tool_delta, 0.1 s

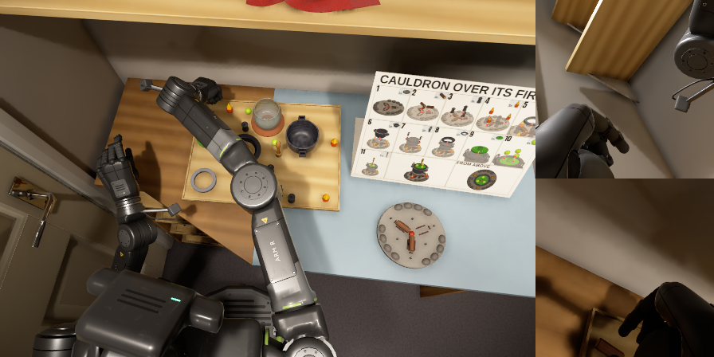R -219 880 589, 0 100 0, 35 0 94, 12, tips 15 28 124, 15 66 126, 6 44 74, -10 40 66, -22 39 60. L -390 774 406, -25 24 94, 9 97 -23, 22, tips 15 -21 124, 15 -72 125, 7 -43 74, -10 -40 66, -22 -39 60. Base. Camera 927, -4 93 37, 100 4 0

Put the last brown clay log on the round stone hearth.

R498500513500500501501t500500500i500500500m500500500r500500500l500500500 L500500500500500500501t500499500i500500500m500500500r500500499l501500499 B500500500
